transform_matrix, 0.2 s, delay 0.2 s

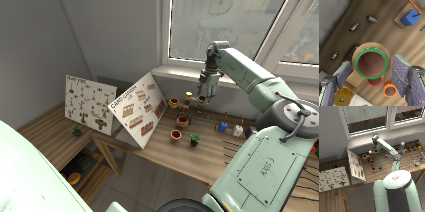R 810 108 211, 0 0 -100, -63 -78 0, 73. Base. Camera 229 45 573, 65 41 -64, 53 -85 0
matrix: 0.776 -0.631 0.001 0.810 -0.631 -0.776 -0.004 0.108 0.003 0.002 -1.000 0.211; gripper: 0.073
base: 0.000 0.000 0.000

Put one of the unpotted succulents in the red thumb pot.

matrix: 0.765 -0.645 0.003 0.764 -0.644 -0.765 -0.004 0.115 0.005 0.001 -1.000 0.237; gripper: 0.080
